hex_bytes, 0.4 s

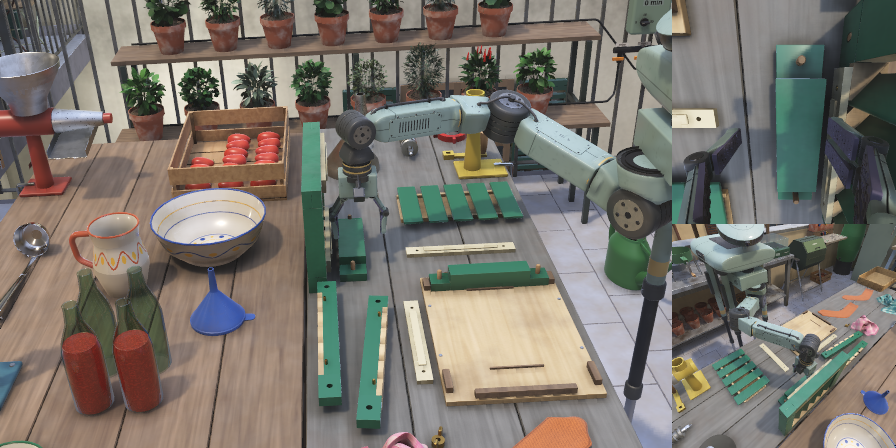R 10 914 1564, 0 100 0, -100 0 -2, 94. Base. Camera 1848, -2 50 87, 100 5 0

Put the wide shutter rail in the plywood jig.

7D882192E800800800383800800800
